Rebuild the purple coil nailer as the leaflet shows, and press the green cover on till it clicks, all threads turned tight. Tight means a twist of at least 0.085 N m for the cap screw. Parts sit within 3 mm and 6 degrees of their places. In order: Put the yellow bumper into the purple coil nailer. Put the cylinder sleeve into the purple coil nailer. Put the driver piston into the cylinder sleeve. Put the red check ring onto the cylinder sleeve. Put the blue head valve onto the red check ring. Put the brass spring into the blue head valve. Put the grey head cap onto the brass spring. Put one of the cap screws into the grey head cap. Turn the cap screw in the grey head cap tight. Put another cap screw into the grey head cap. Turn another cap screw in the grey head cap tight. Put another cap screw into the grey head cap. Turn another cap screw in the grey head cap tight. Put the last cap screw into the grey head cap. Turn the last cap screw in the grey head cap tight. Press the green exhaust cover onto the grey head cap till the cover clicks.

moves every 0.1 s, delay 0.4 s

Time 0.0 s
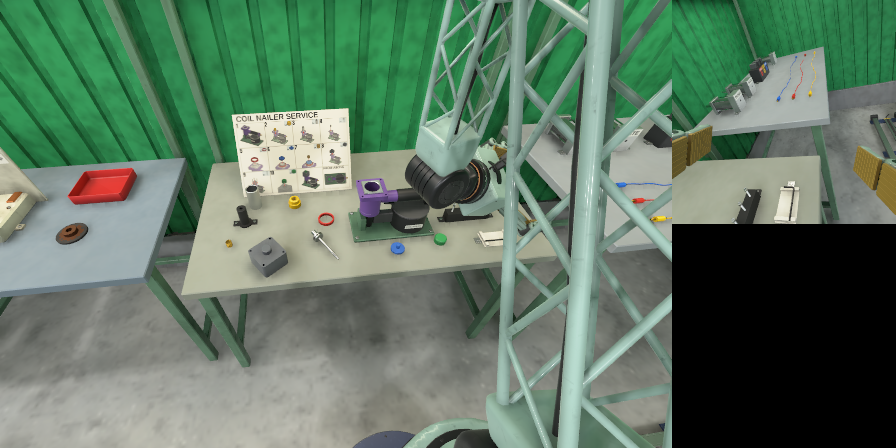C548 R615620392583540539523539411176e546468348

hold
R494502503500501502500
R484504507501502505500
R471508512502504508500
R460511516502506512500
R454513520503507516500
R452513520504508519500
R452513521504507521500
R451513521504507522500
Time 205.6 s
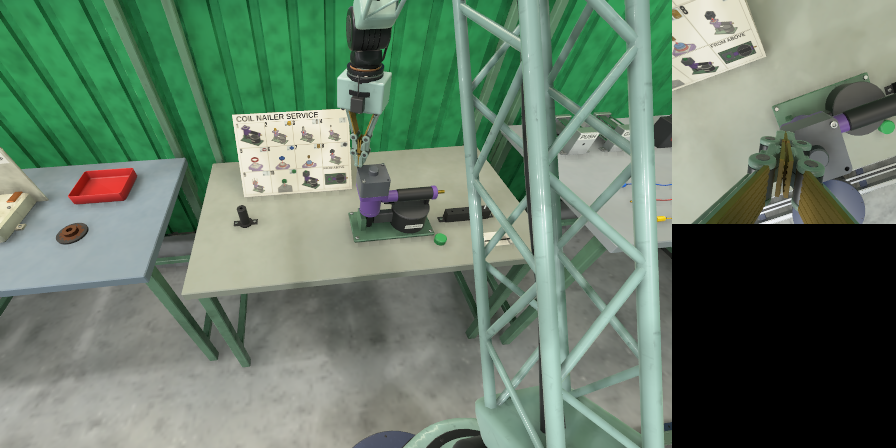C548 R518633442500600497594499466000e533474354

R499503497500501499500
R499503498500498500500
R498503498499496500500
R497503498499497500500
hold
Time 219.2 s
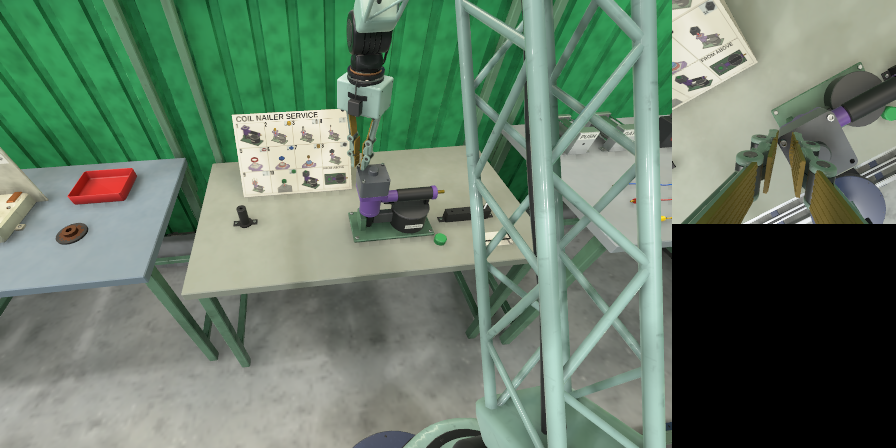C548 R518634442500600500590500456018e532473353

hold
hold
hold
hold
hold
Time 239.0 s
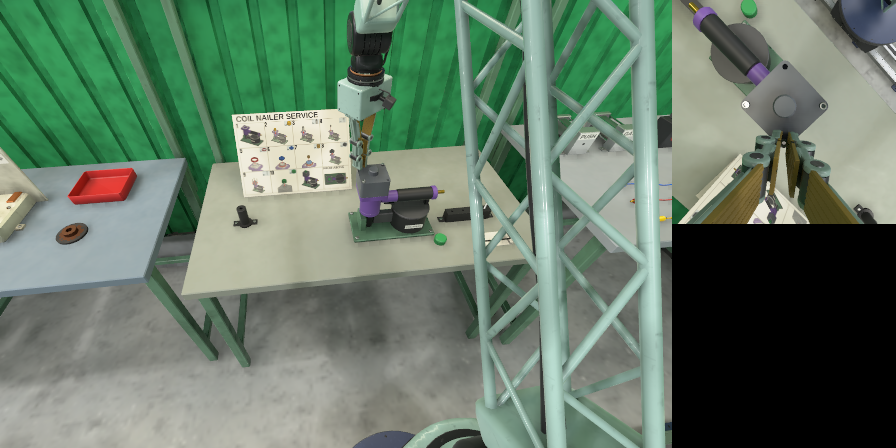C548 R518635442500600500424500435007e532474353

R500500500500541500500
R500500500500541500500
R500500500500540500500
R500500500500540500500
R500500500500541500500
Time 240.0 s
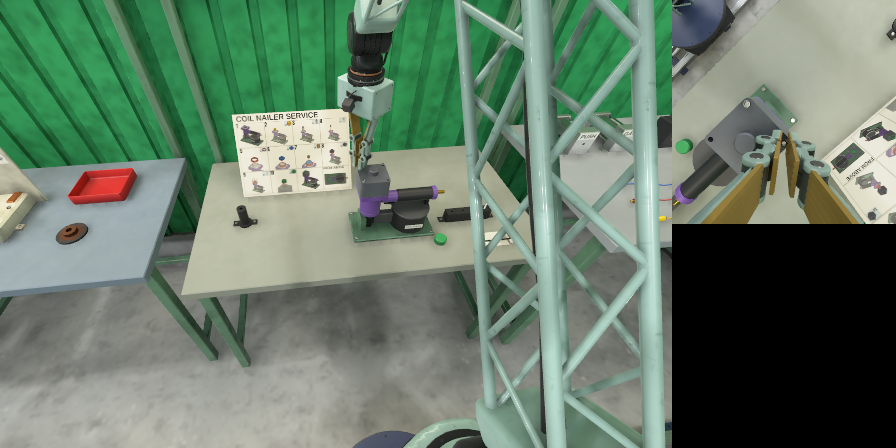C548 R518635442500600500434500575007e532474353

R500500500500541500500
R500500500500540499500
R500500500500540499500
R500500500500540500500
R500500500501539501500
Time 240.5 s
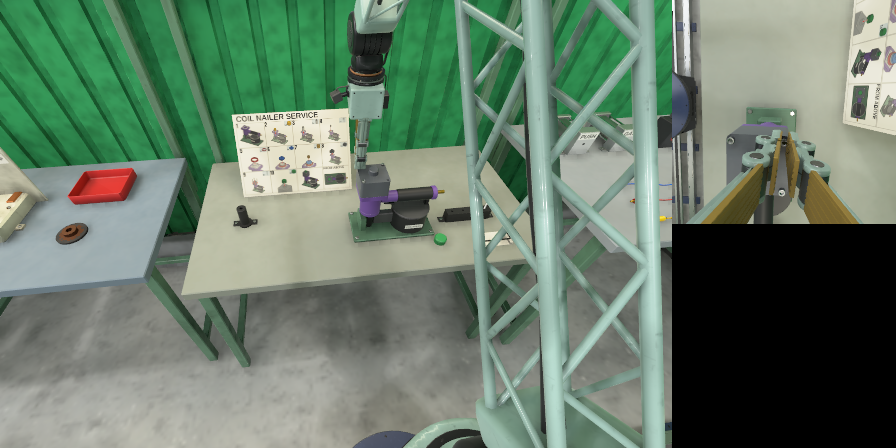C548 R518635442500600500513500599007e533474353

R500500500501525500500
R500500500500509500500
hold
hold
R500500500500500500510
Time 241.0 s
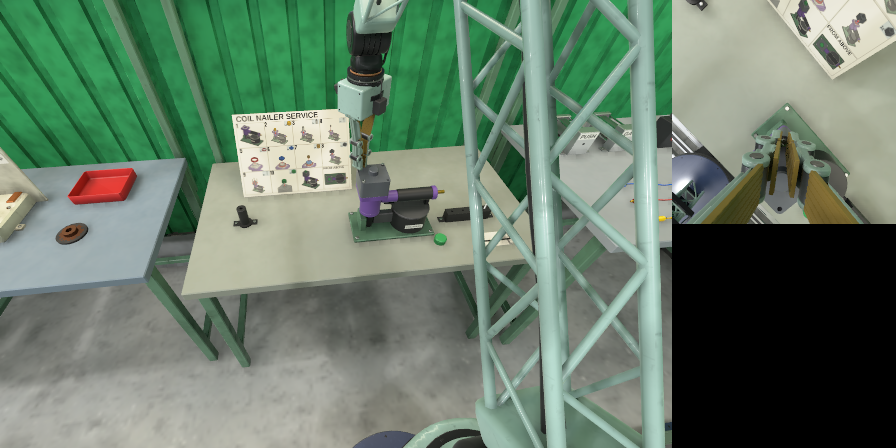C548 R518635442500600500573500569007e532474353

hold
hold
hold
R500501500500498500500
R500500500500484500500
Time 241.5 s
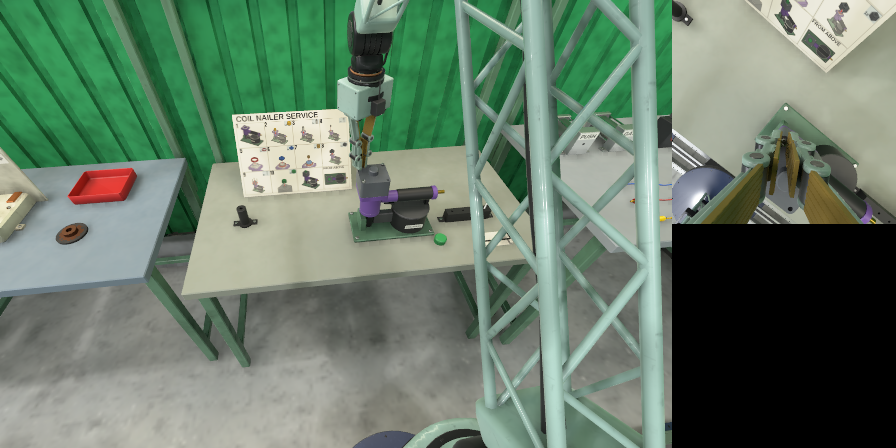C548 R518635442500600500578500563008e533474353

R500500500500469500500
R500500500500461500500
R500500500500459500500
R500500500500459500500
R500500500500460500500
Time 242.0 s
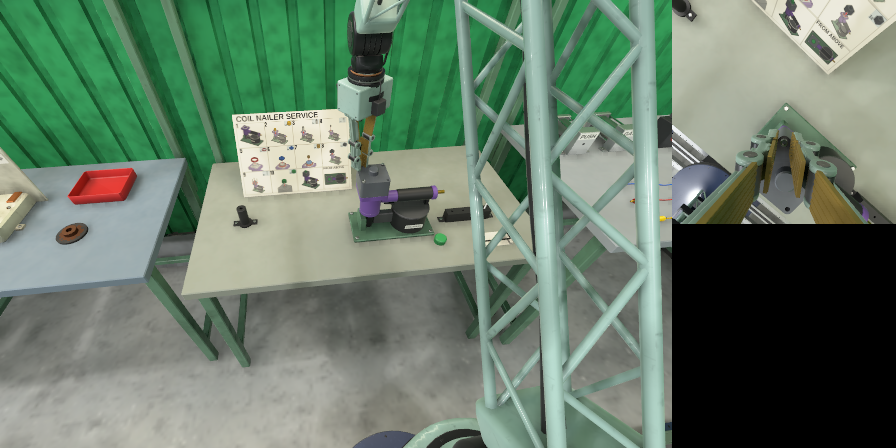C548 R518635442500600500566500575018e533474353

R500500500500460500500
R500500500500460500500
R500500500500460500500
R500500500500459500500
R500500500500459500500
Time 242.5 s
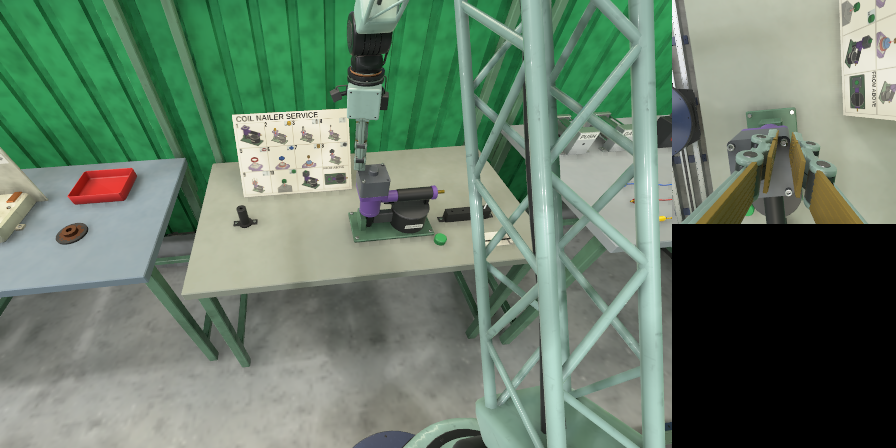C548 R518635442500600500496500600018e532474353

R500500500500459500500
R500500500500460500500
R500500500500460500500
R500500500500460500500
R500500500500459500500
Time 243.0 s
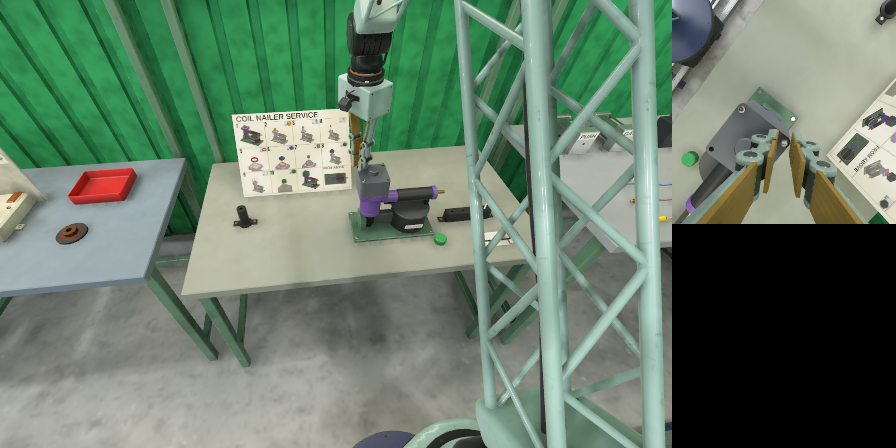C548 R518635442500600500427500568018e532474353

R500500500500460500500
R500500500500460500500
R500500500500460500500
R500500500500459500500
R500500500500459500500
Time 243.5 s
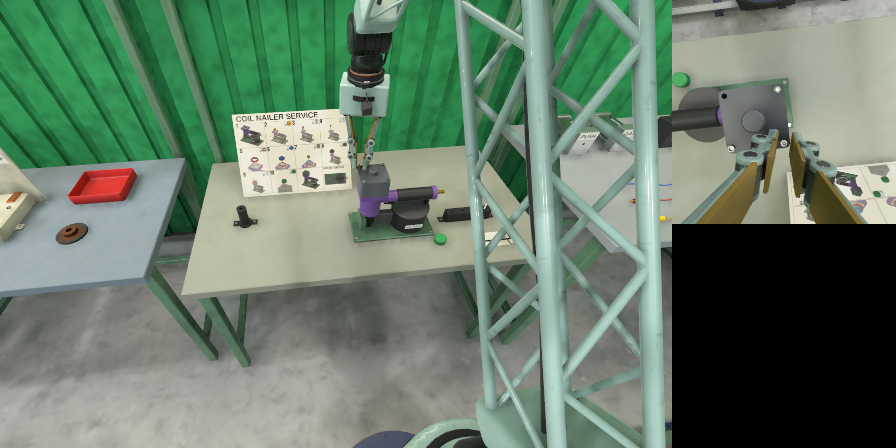C548 R518635442500600500400500497018e532474353

R500500500500459500500
R500500500500460500500
R500500500500460500500
R500500500500460499500
R500500500500460499500
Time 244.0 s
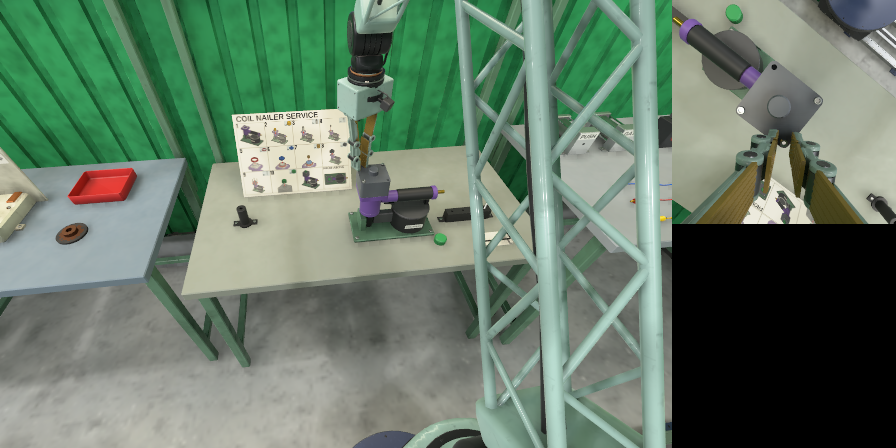C548 R518635442500600500431500428018e533474353

R500500500500460500500
R501500500500459500500
R500500500500459500500
R500500500500460500500
R500500500500460500500
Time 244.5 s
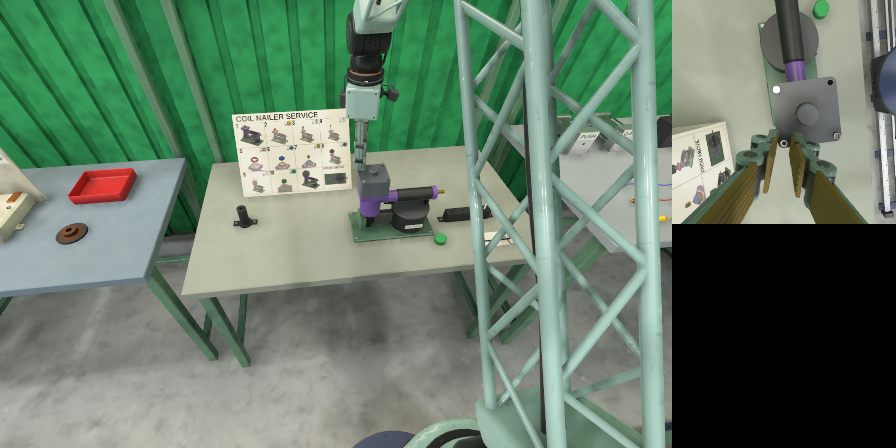C548 R518635442501600500500500400018e532474353

R500500500500460500500
R500500500500460500500
R500500500500463500500
R500500500500478500500
hold
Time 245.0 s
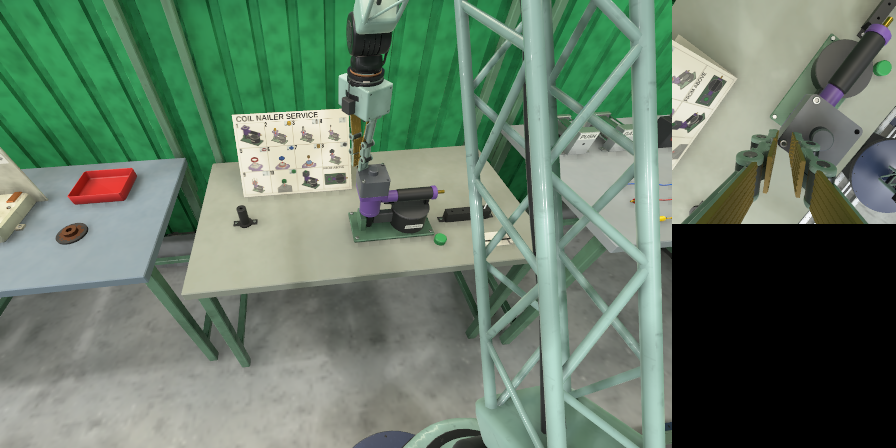C548 R518635442500600500570500429018e532474353

hold
R500500500500501500482
hold
hold
hold
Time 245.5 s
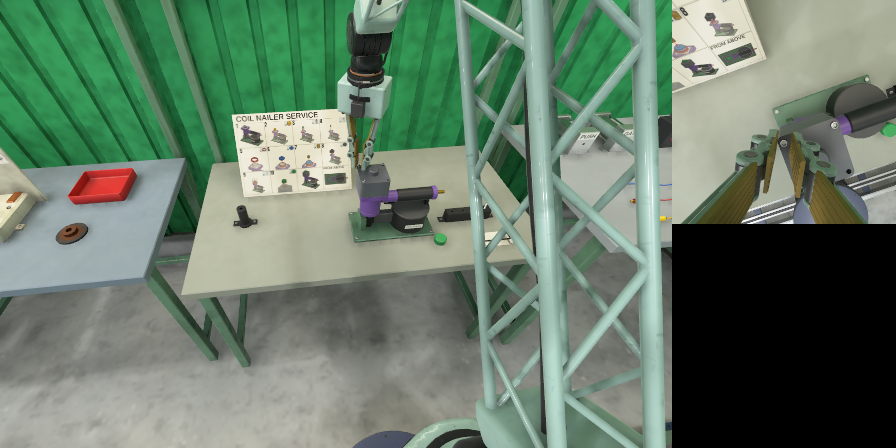C548 R518635442500600500593500464018e532474353

hold
hold
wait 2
R500500500500503500500
R500500500500518500500
R500500500500534500500
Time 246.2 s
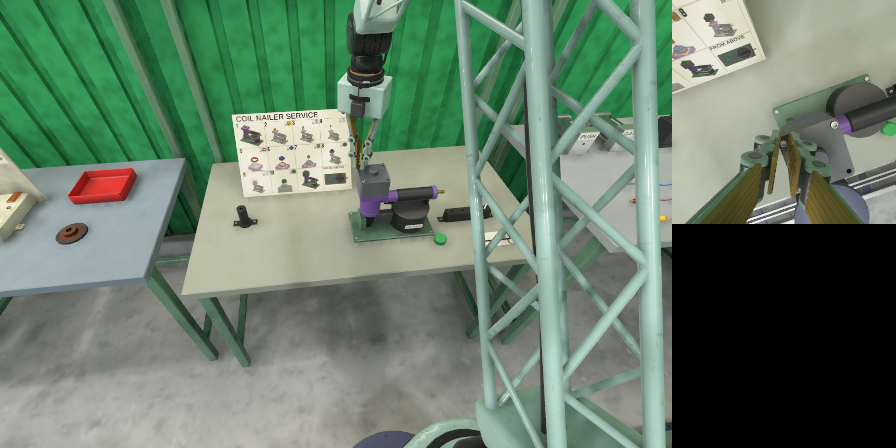C548 R518635442500600500593500464008e532474353

R500500500500540500500
R500500500500540500500
R500500500500540500500
R500500500500540500500
R500500500500540500500
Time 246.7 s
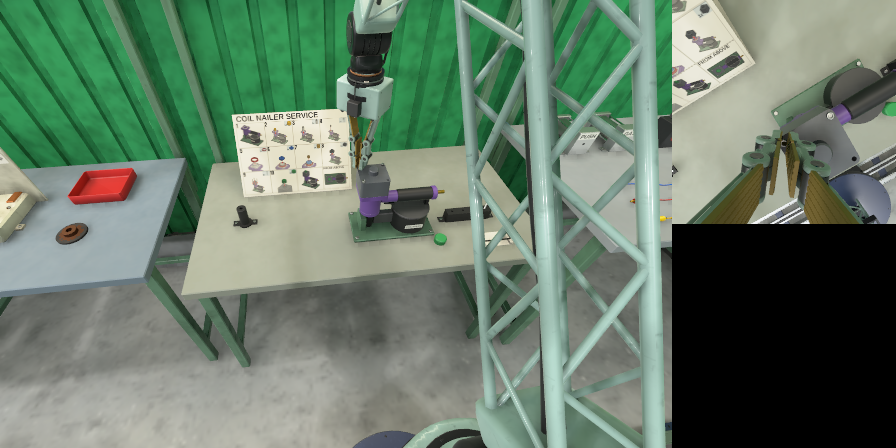C548 R518635442500600500575500434007e532474353

R500500500500540500500
R500500500500540500500
R500500500500540500500
R500500500500540500500
R500500500501540500500
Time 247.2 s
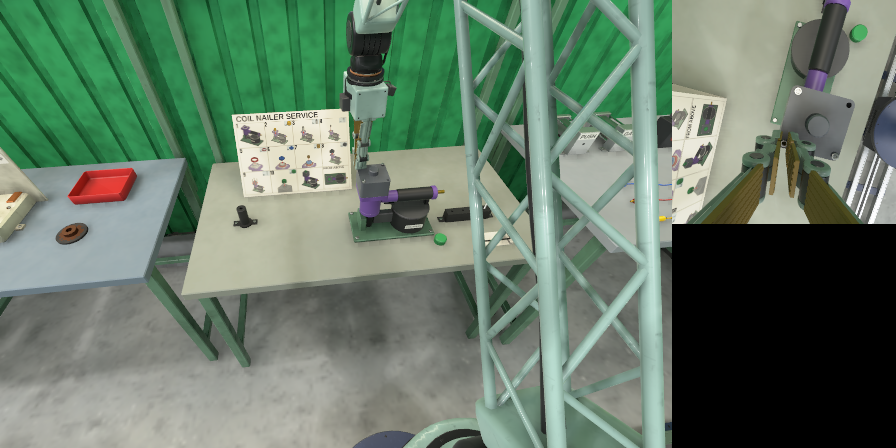C548 R518635442500600500509500400007e532474353

R500500500501540500500
R500500500500541500500
R500500501500540501500
R500500500500540501500
R500500500500540500500
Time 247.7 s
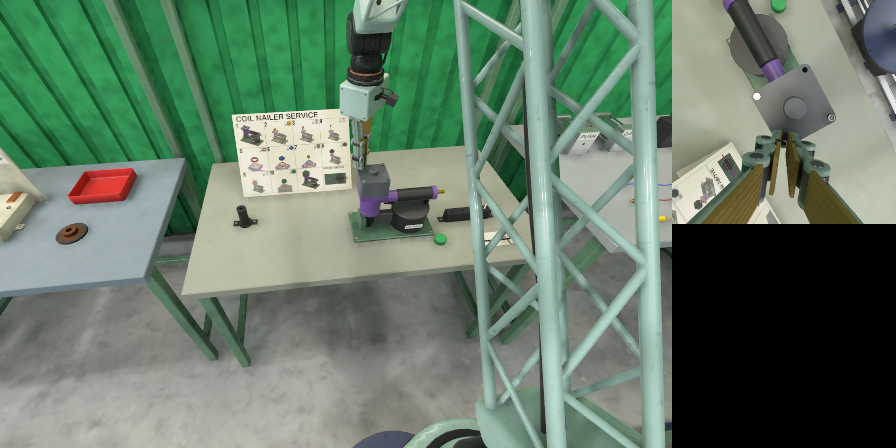C548 R518635442500600500443500418007e532474353

R500500500500540500500
R500500500500540500500
R500500500500540500500
R500500501500540500500
R500500500500540500500
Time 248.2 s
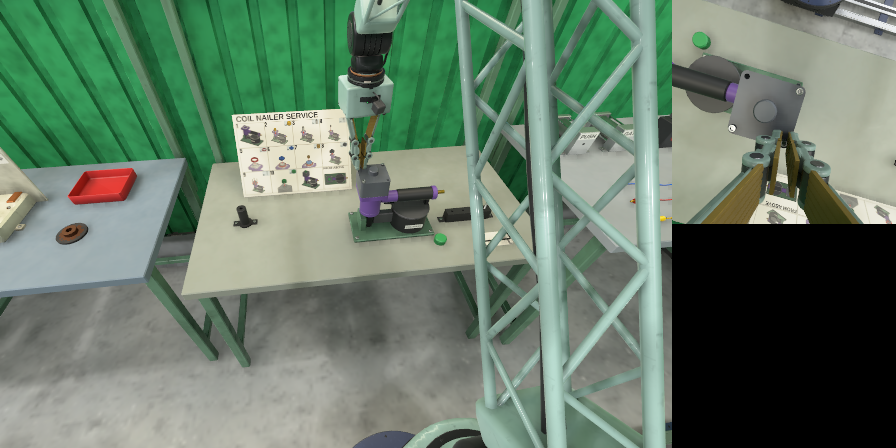C548 R518635442500600500402500481007e532474353

R500500500500541500500
R500500500500540500500
R501500500501540500500
R501500500501540500500
R500500500500540500500
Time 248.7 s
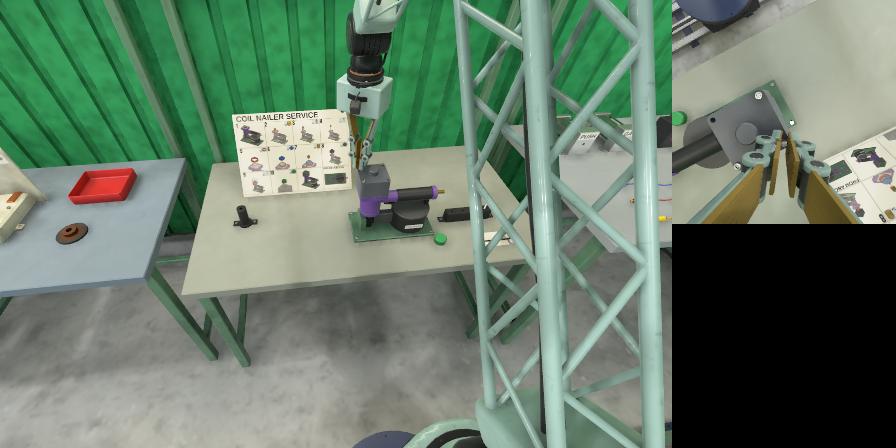C548 R518635442500600500420500560007e532474353

R500500500500540500500
R500500500500541500500
R501500500500537500500
R501500500500522500500
R500501500500508500500
